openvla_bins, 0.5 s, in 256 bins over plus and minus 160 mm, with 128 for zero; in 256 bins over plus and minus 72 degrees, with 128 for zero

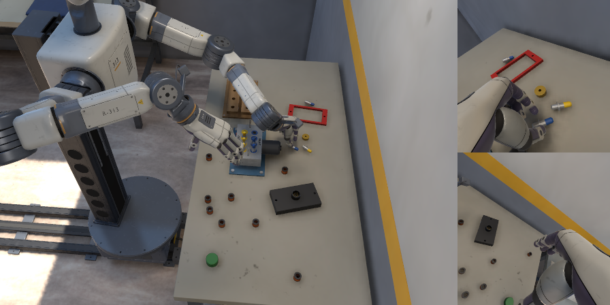R -34 -5 1003, 0 63 77, 99 13 -10, 96, tips 15 -12 123, 21 106 124, 4 106 125, -13 107 122, -28 104 102. L 232 -41 1462, 27 72 64, -48 67 -56, 9, tips 15 -29 124, 15 -64 126, 7 -43 74, -10 -40 66, -21 -39 60. Base. Camera 1144, 0 -63 -77

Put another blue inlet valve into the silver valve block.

128 128 128 128 128 128 255 128 128 128 128 128 128 128 128 128 128 128 128 128 128 128 133 140 142 125 131 126 26 128 128 128 128 128 128 128 128 128 128 128 128 128 128 128 128 128 128
